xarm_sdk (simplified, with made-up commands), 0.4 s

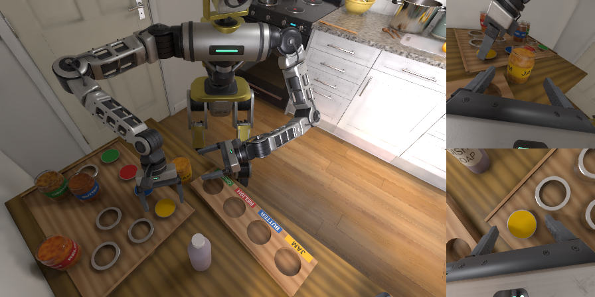R 513 -216 50, 41 9 -91, 21 -98 0, 97. L 383 -92 72, 10 -96 -26, -99 -11 0, 101. Base. Camera 828 -77 674, -65 8 -76, 7 100 4
right.set_servo_cartesian([512.5, -216.0, 50.2, 179.9, -25.1, 12.4])
right.set_gripper_position(751)
left.set_servo_cartesian([382.7, -92.1, 71.6, 179.0, -75.1, -82.8])
left.set_gripper_position(780)
base.move(0.0, 0.0, 0.0)

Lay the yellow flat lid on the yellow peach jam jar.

right.set_servo_cartesian([513.2, -216.9, 31.8, 179.9, -25.1, 12.3])
left.set_servo_cartesian([382.9, -92.1, 71.8, 179.0, -75.1, -82.8])
base.move(0.1, -0.1, 0.0)
